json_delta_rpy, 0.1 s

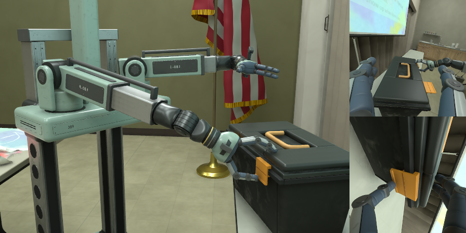R 772 43 204, 69 53 -50, 29 43 86, 80, tips 0 -34 144, 12 64 145, -12 61 145. L 531 386 430, 81 -58 -7, -57 -81 11, 126, tips 0 75 145, 12 -74 147, -12 -74 147. Camera 1282 -800 578, -69 68 -23, 70 71 -1

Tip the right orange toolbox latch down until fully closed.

{"right": {"position": {"x": -5.1, "y": 3.1, "z": 13.8}, "rotation": {"roll": -1.3, "pitch": 1.2, "yaw": -0.2}, "grip": 0.73, "thumb": {"thumb_x": 0.0, "thumb_y": -6.8, "thumb_z": -0.1}, "index": {"index_x": 0.0, "index_y": -2.8, "index_z": 0.1}, "middle": {"middle_x": 0.0, "middle_y": -1.7, "middle_z": 0.1}}, "left": {"position": {"x": 0.0, "y": -0.1, "z": 0.0}}}
